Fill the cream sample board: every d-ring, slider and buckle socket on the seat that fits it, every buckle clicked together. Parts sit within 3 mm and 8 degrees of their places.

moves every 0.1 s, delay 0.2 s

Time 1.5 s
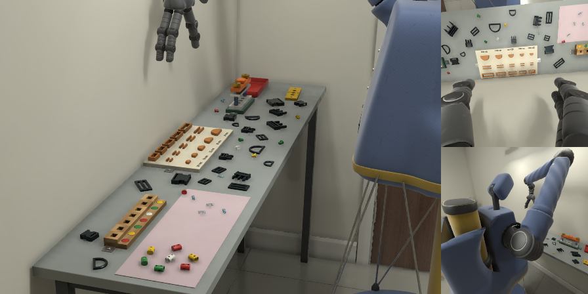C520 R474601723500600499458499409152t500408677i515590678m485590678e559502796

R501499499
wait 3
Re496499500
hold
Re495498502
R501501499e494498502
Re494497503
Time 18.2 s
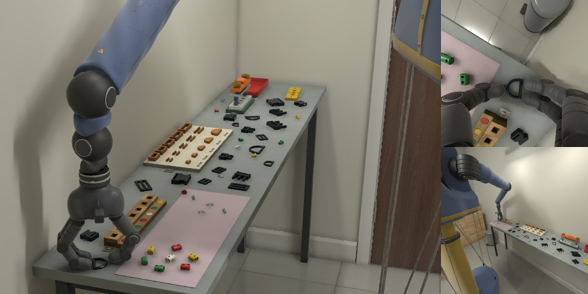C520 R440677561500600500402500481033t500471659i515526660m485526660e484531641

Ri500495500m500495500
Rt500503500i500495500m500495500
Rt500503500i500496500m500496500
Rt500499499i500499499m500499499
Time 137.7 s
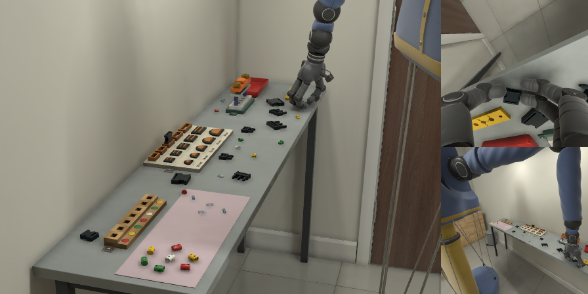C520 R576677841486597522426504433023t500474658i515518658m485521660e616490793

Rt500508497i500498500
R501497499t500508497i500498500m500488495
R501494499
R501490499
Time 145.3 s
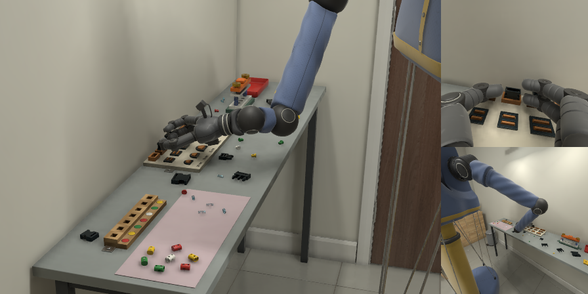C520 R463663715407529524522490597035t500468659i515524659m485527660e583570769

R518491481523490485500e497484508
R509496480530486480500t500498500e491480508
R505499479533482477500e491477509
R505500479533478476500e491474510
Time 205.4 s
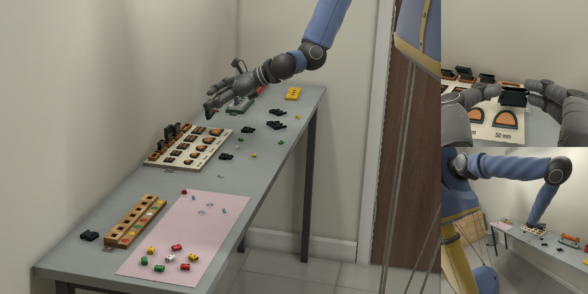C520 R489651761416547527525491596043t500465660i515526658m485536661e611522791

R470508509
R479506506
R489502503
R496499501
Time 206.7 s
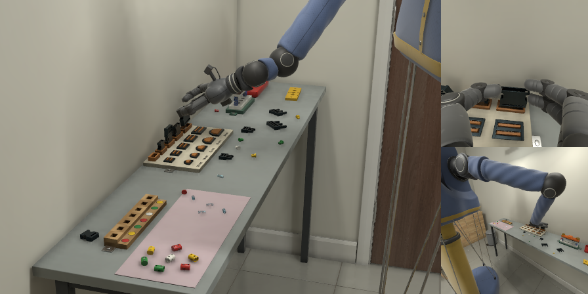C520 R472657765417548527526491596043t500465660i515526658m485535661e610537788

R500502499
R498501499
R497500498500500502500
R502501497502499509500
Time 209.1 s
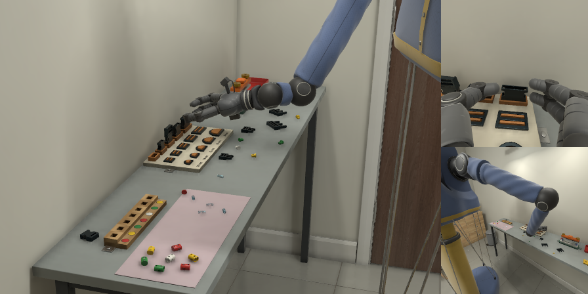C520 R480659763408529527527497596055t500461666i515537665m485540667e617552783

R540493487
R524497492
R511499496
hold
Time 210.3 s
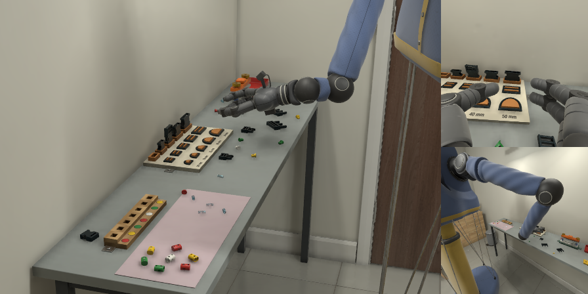C520 R506654758408528529529497596057t500460665i515539667m485540667e625543784

B538542441
B540544437
B541544437
R501500501 B539542439
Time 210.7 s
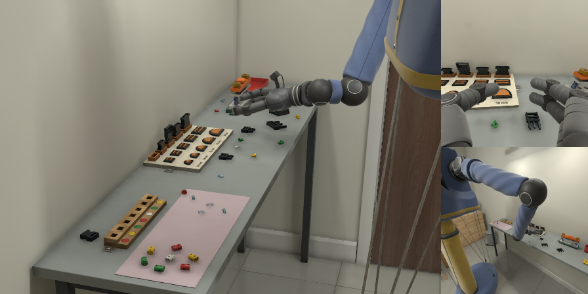C520 R518653760414528543544497590057t500460665i515539667m485540667e641543768

B534537446
B528532456
B520524468
B512514481
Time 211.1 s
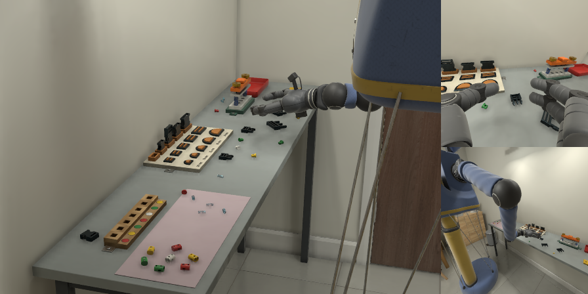C520 R534654761423528558559497580057t500460665i515539667m485540667e656543747

hold
hold
hold
hold
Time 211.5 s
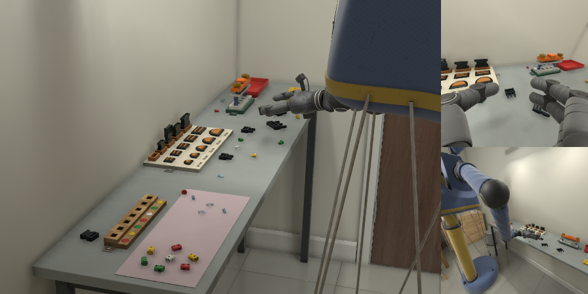C520 R540654761427528563564497576057t500460665i515539667m485540667e660543738

hold
R499498499500500497500t500499501i500501501m500500501
R501499502500499492500
R501500507500497482500
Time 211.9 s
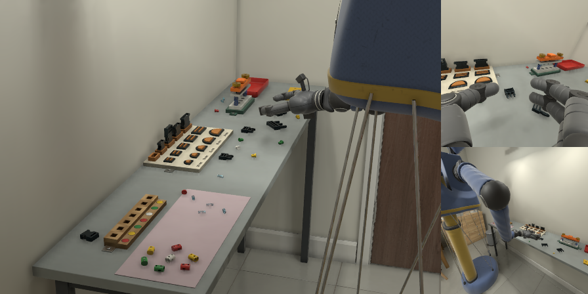C520 R540654761427528563564497576057t500460665i515539667m485540667e660543739

R501501511499495473500
R501500511498493472500
R502499509498492474500
R502499508497492476500
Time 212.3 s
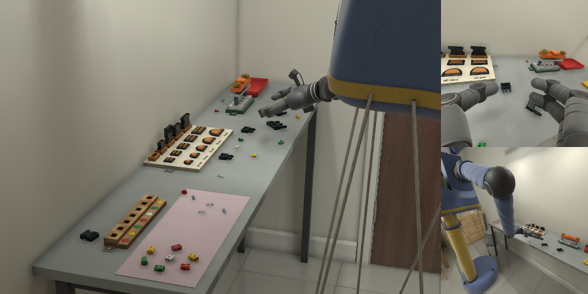C520 R540655764434545560559481579059t500459666i515540668m485540668e656529745

R501500508496492477500
R501500509496492478500
R501499510495491478500
R501500510494490478500
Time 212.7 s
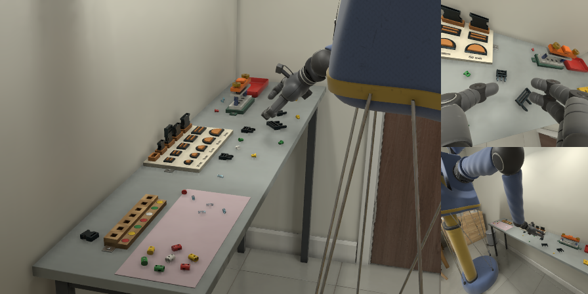C520 R540657768448568552539465585059t500459666i515540668m485540668e649508750

R501501510493489478500
R500501509493489479500
R500500509493490481500
R499500508492490482500
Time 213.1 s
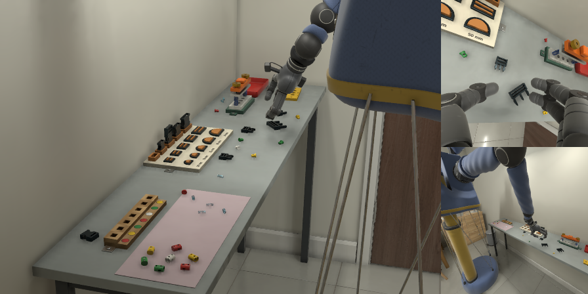C520 R541658773466585540513462592059t500459666i515540668m485540668e646503751

R499501508491490483500
R499502508492490484500e493556495
R499502507492489484500
R499503506491489485500
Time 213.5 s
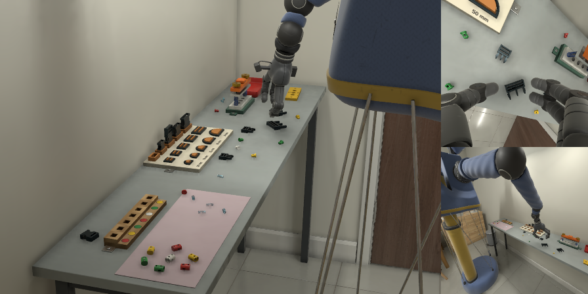C520 R542659777485595526489472595059t500459666i515540668m485540668e646516750

R497503506490490486500
R497504506490490486500e465553494
R498506503493492490500
R498509500496495494500
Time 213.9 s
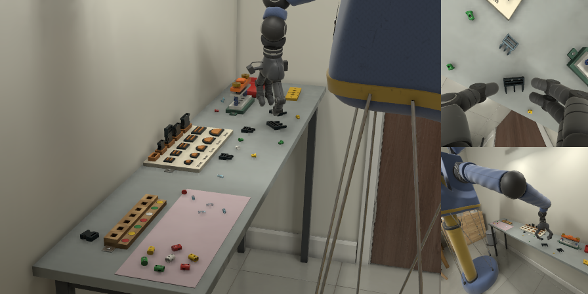C520 R542661781503599513468489594059t500459666i515540668m485540668e639537749

R499506499
R500501498500500498500
R501499499500500499500
hold
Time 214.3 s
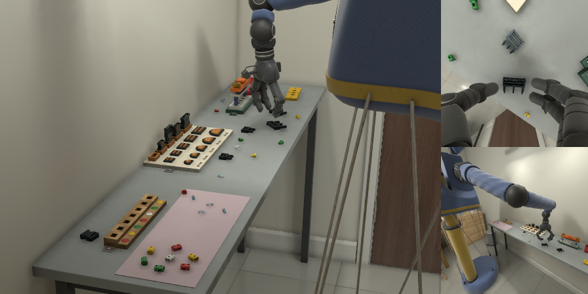C520 R542664782512599506460499592059t500459666i515540668m485540668e630547747

hold
R500503498e496499501
R500509498e496499501
R500515498500501500500e493501501
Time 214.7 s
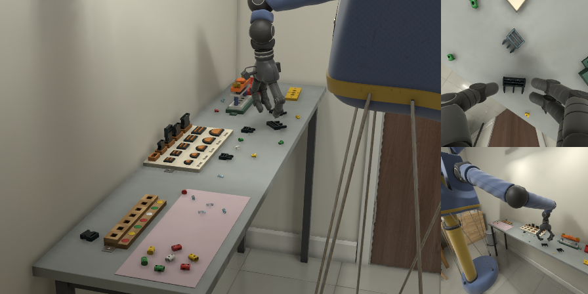C520 R542665782513599506460500592059t500459666i515540668m485540668e629548747

R501520498e493503500
R501516499e494502500
R501510498t500502497i500498497m500498497e496502500
R501504498t500504499i500498500m500498500e498502500
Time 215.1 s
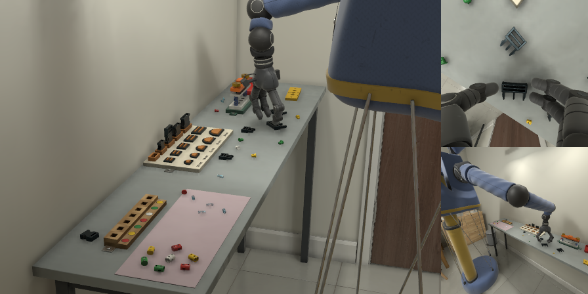C520 R542672782513599505461500592059t500459666i515540668m485540668e627548748

R501502499t500501499i500499500m500500501
Rt500503499i500498500m500499500
Rt500503499m500497499
Ri500498500
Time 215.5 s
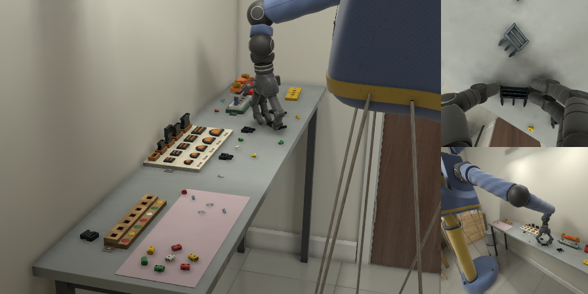C520 R542675782513599505461500592054t500461665i515538667m485539667e626548748

hold
Ri500499500
R501498498
hold
R501497499t500502499
R500496499
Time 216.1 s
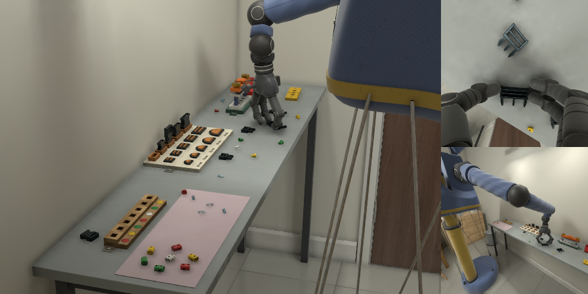C520 R542675782513599505461500592052t500463664i515536666m485538667e626547748

R500496499
R500495499
R500493499
R501490499
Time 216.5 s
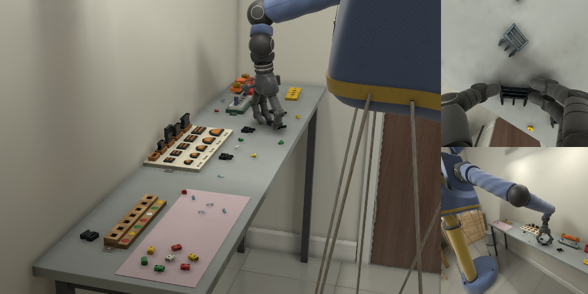C520 R542675782513599505461500592052t500463664i515536666m485538667e626547748

R501482499
R501476499
R500480499
R500488498e498493502
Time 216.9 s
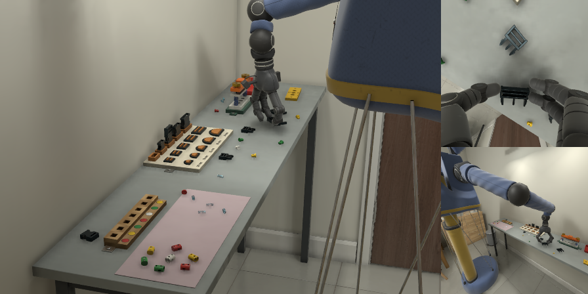C520 R542671782513599506461500592052t500463664i515536666m485538667e627545749

hold
R501497499
hold
hold
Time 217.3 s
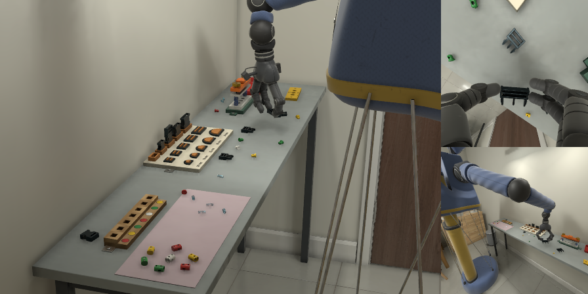C520 R542665782513599506461500592052t500463664i515536666m485538667e628540750

R497492498501501503500
R493486496502503506500
R484483492505505514500
R474483489506508522500
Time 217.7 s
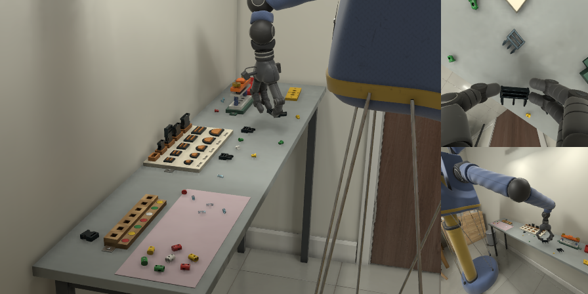C520 R541664782511599506461499592052t500463664i515536666m485538667e629539750

R470483486505509526500
R469485486504509527500
R469486487504509528500
R469486487503508528500
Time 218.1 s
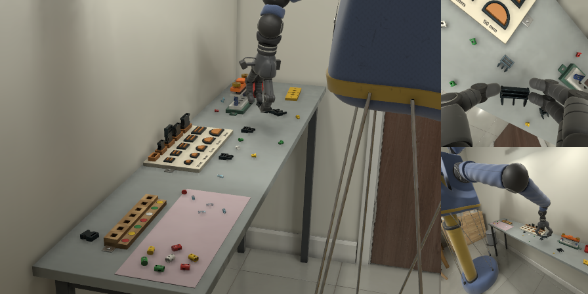C520 R531658778485598514474483595052t500463664i515536666m485538667e640525751

R469486486501507529500
R469486486501507530500
R469486487501507530500
R467486486499506531500
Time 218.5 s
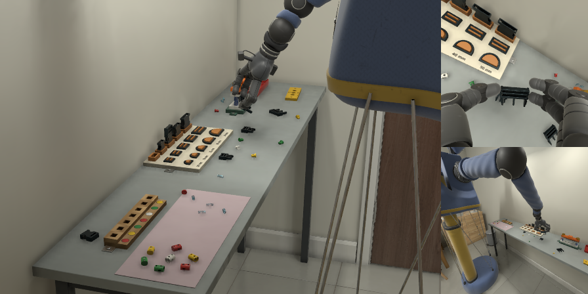C520 R515652772451584521495473596052t500463664i515536666m485538667e646512751

R465487486498505533500
R462490488498505532500
R461495490498504530500e497575484
R460499492498503528500e488577482
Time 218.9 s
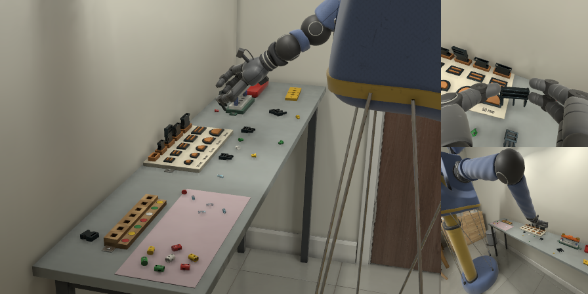C520 R499645767421556526516478596052t500463664i515536666m485538667e648521749

R461506495499501522500
R466512499500500514500
R478510501500501507500
R490506500
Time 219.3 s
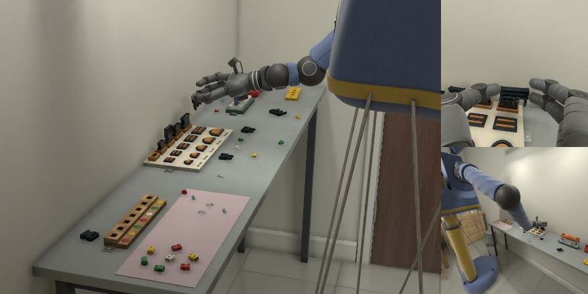C520 R482645764407524527525490596052t500463664i515536666m485538667e644551742

R497502499500500501500
hold
hold
hold
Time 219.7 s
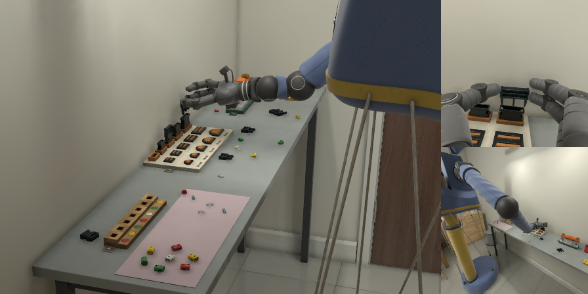C520 R475648765406518527526492596052t500463664i515536666m485538667e641561739

R500500499501500501500
R501501499501501502500
R501502499501501502500
R501502499501500502500
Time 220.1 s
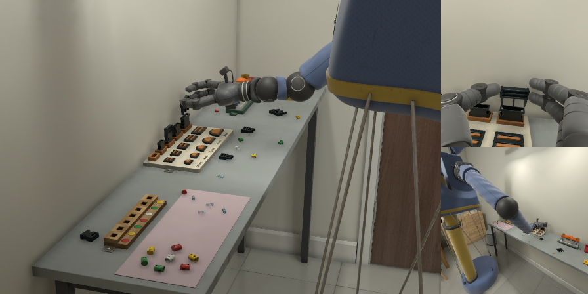C520 R475648764405518527526492596052t500463664i515536666m485538667e640562738

R501502499
R500502499500500501500
R500501498
R500501497
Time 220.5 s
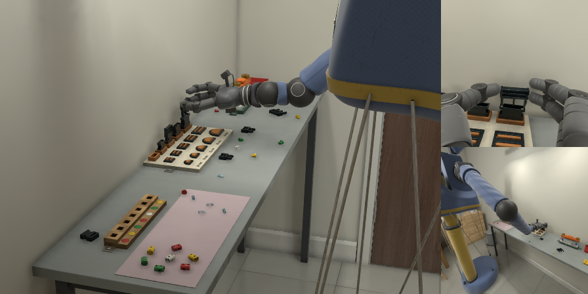C520 R476650765405515528527492596052t500463664i515536666m485538667e640565737

R500501498498501501500
R501501500496501501500
R501501501496500501500
R501500502
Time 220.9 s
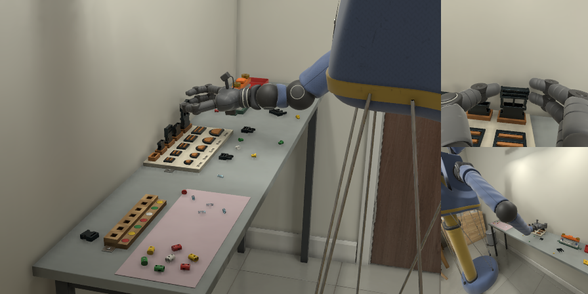C520 R475652764405514528528494596052t500463664i515536666m485538667e640567736

R501499500499500501500
hold
hold
hold
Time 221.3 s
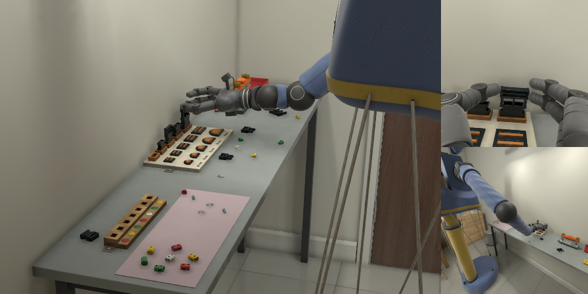C520 R476653765405514528528498596052t500463664i515536666m485538667e640568735

R500500499
R500502499
R501504499
R501506499
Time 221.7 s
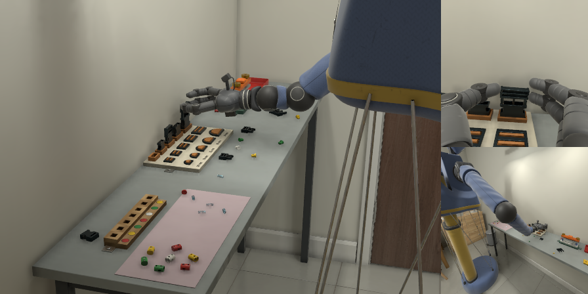C520 R476653765405514528528498596052t500463664i515536666m485538667e640568735

R501507499
R500507499
R500505498
R501503498
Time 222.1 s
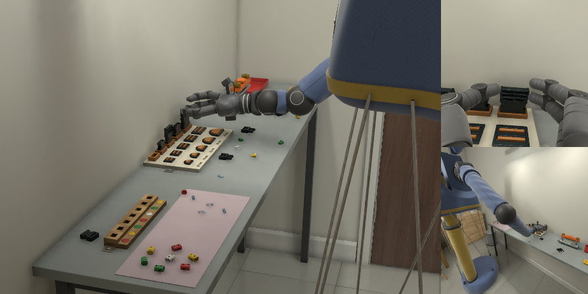C520 R476657765405514528528498596052t500463664i515536666m485538667e639571734

R501501499m500498499
hold
R500496499i500499499
R500493499
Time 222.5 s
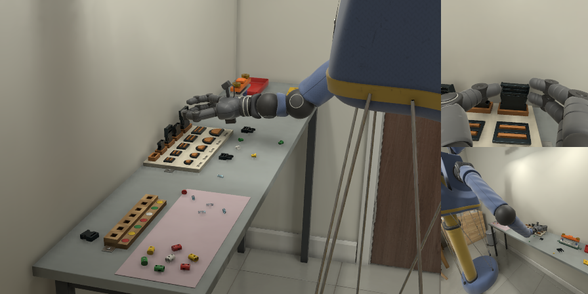C520 R476658765405514528528498596049t500464663i515536666m485536666e639573733

R500492499
R501493499t500501499i500499499m500499499
Rt500498498i500500495m500499495
Rt500508496i500492495m500491495
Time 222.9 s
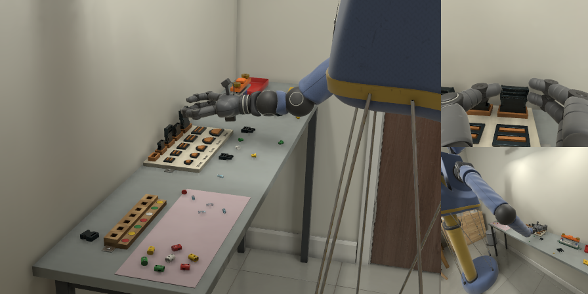C520 R476656765405514528528498596048t500465663i515535665m485536666e639571734

Rt500501499i500500499m500499500
Rt500509496i500494499m500494499
Rt500516493i500491498m500486496
Rt500518492i500488496m500484494
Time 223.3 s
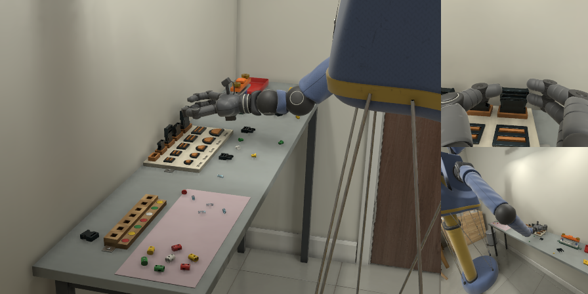C520 R476656765405514528528498596045t500466661i515531662m485535663e639571734

Rt500518490i500489493m500481489
Rt500522488i500490494m500476488
R500500500t500520490i500494497m500476489
R501501500t500519491i500498500
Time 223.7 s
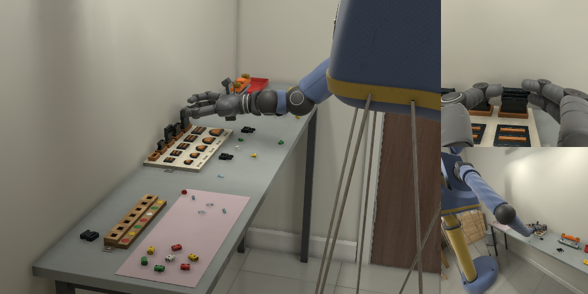C520 R476656765405514528528498596038t500468660i515519656m485537663e639571734

R501503499t500518491i500501501m500476490
R501504499t500517491i500502501m500478491
Rt500516492i500502501m500479492
Rt500515493i500503501m500479492
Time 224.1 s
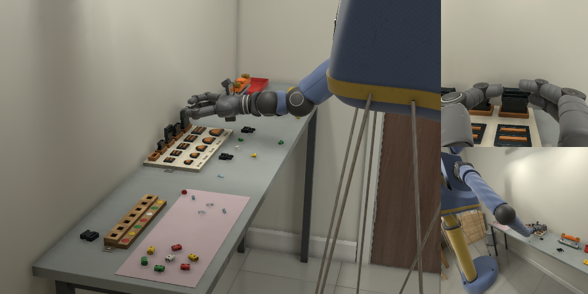C520 R476657765405514528528498596036t500468660i515516655m485538663e639572733

R500498500t500514494m500479492e497497503
R501496500t500513494i500502501e498495504
R500494500e500496502
R501493499e501497501
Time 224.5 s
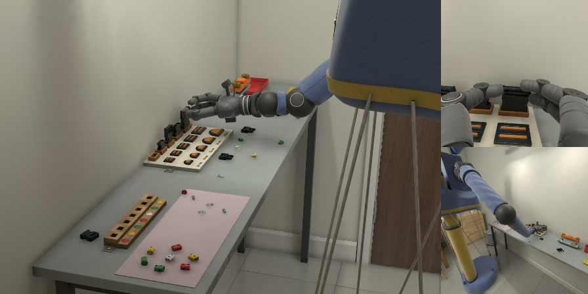C520 R476657765405514528528498596038t500468660i515519656m485538663e639571734

R501494499e501498500
Re500501499
hold
hold
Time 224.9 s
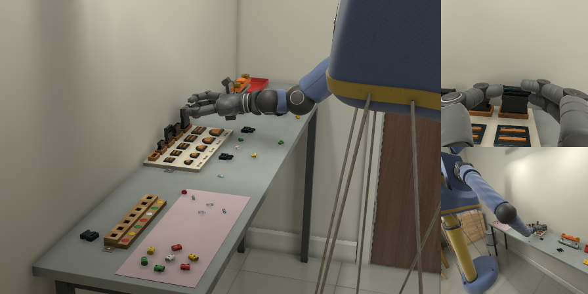C520 R476656765405514528528498596038t500468660i515519657m485538663e639570735

R500500499t500507497m500489496
R501502499t500501500m500499500
R501502499t500498500i500502500m500502503
R501502499t500497500i500503500m500503505
Rt500495500i500505500m500505507
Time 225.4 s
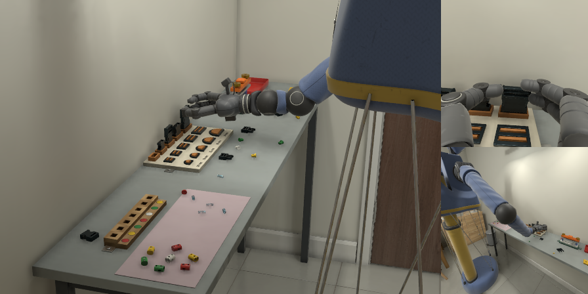C520 R476656765405514528528498596038t500468660i515519657m485538663e639571734

Rt500493502i500513504m500507511
R504496498t500494505i500515509m500503508
R510492496i500513508m500499501
R521486493500500499500t500499503i500508506m500495495
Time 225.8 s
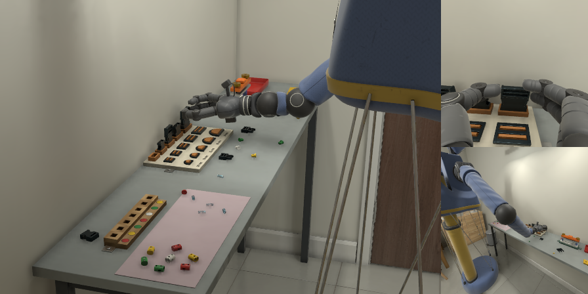C520 R476657765405514528528498596048t500463660i515525657m485544671e639571734

R532482493501500497500t500502499i500500497m500495494
R538483500503499492500t500504494m500495492
R540488510505499485500m500495492
R538494521506498478500t500502496m500496492
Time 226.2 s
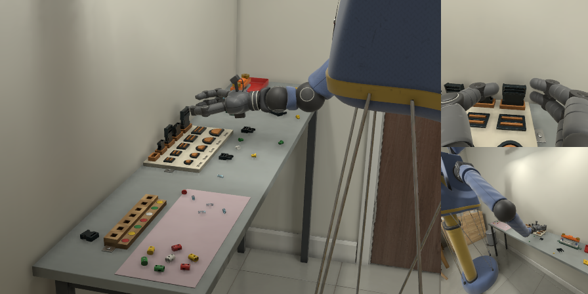C520 R485653763405516528528497596056t500460665i515537665m485541670e645562737

R534501527507496473500t500501502i500498499m500499501
R533503532507494469500t500499502i500500499m500499498
R536504535507493467500t500501502i500499499m500498499
R537504535506492467500t500499501i500501500m500499497
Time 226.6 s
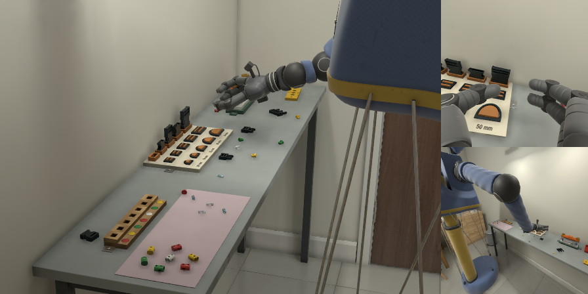C520 R501652771413541528521481596049t500464660i515535661m485536662e649534746

R535503534505491468500t500500498
R533503533503490469500
R532503532501489470500
R530503531500489471500
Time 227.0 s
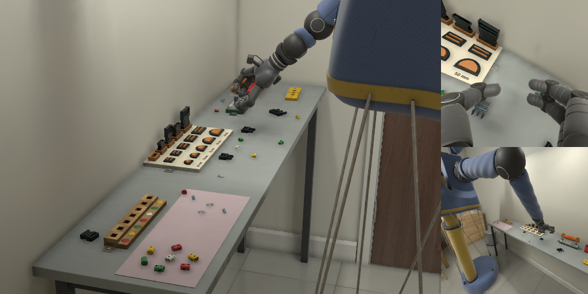C520 R517655786438574525497466594049t500463661i515534661m485534661e647513750

R529504529499489473500
R526504525498490476500
R523503522497491478500
R521503521497491478500
